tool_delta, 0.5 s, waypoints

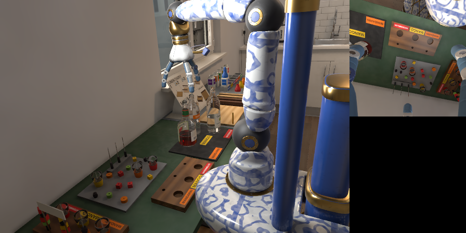R 11 270 947, 1 100 0, -69 1 -72, 142, tips 0 -82 147, 71 41 147, -71 41 147. Base. Camera 707, -4 39 92, 100 9 0

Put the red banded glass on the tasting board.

R408638618499499527500i500500500m500500500 B500500500
